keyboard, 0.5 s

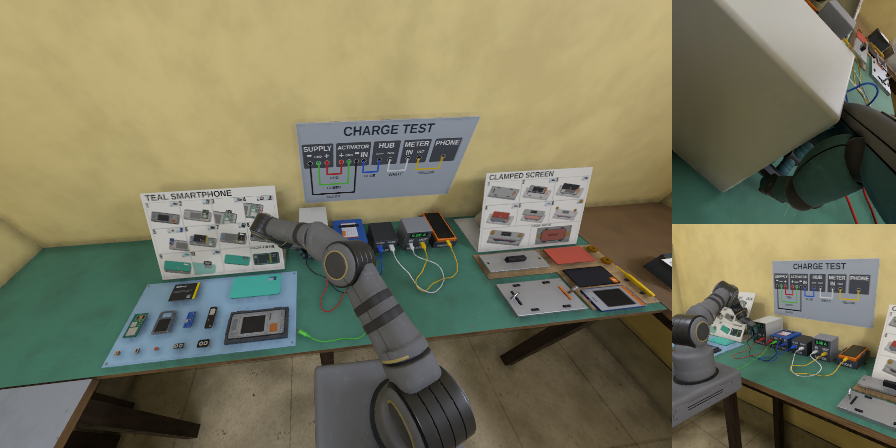R -106 641 504, -1 100 9, 99 0 13, 8, tips 13 30 104, 22 51 106, 6 50 105. Base. Head -6 44. Camera 689, 0 70 72, 100 0 0

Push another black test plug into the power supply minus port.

> d1 r23 s18 z9 thumb 1 -5 0 index 0 5 0 middle 0 3 0
